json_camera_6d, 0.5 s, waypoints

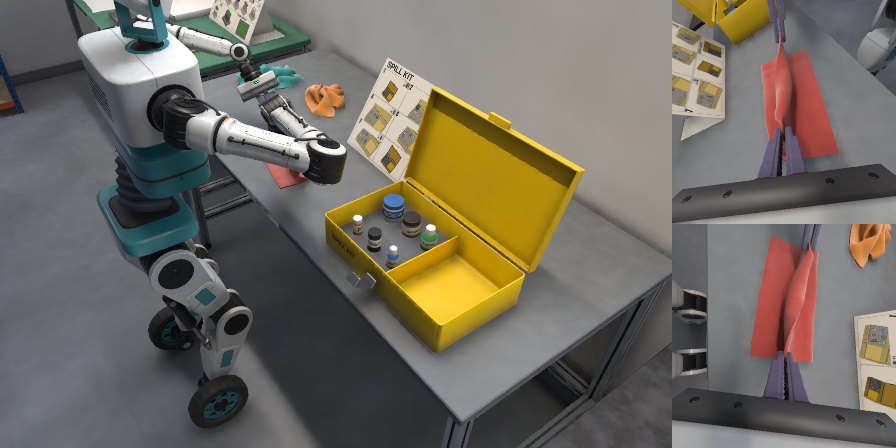R -119 -175 1619, 13 44 89, 89 -45 9, 3. L -193 -324 1816, 45 89 12, -88 46 -9, 7. Base. Camera 994, -1 -76 -65
{"right": {"position": [-0.119, -0.175, 1.619], "rotation": [-0.444, -0.776, 0.449, 0.886, -0.454, 0.093], "gripper": 0.003}, "left": {"position": [-0.193, -0.324, 1.816], "rotation": [0.137, 0.067, -0.988, -0.884, 0.458, -0.091], "gripper": 0.007}, "base": [0.000, 0.000, 0.000]}

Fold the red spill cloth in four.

{"right": {"position": [-0.145, -0.140, 1.635], "rotation": [-0.471, -0.757, 0.452, 0.855, -0.518, 0.024], "gripper": 0.000}, "left": {"position": [-0.213, -0.301, 1.825], "rotation": [0.080, 0.101, -0.992, -0.853, 0.521, -0.016], "gripper": 0.006}, "base": [0.000, 0.000, 0.000]}
